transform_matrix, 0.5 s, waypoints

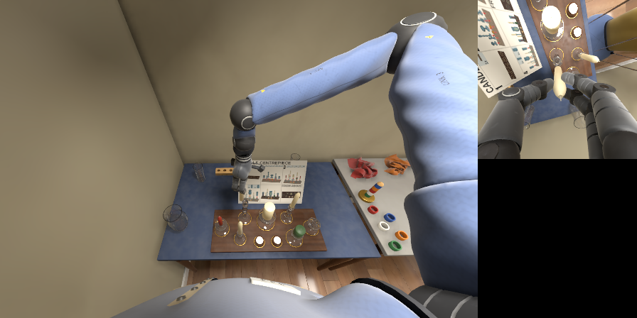R 541 -24 368, -3 1 -100, -93 37 3, 9, tips 0 -17 176, 15 16 177, -15 14 177. Base. Camera 138 -6 983, 68 -1 -74, -1 -100 0
matrix: -0.367 -0.930 -0.026 0.541 -0.930 0.367 0.008 -0.024 0.002 0.027 -1.000 0.368; gripper: 0.009; thumb: 0.000 -0.017 0.176; index: 0.015 0.016 0.177; middle: -0.015 0.014 0.177
base: 0.000 0.000 0.000

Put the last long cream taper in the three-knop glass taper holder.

matrix: -0.368 -0.930 -0.027 0.540 -0.930 0.368 0.008 -0.030 0.003 0.028 -1.000 0.362; gripper: 0.000; thumb: 0.000 -0.007 0.172; index: 0.015 0.008 0.175; middle: -0.015 0.007 0.175
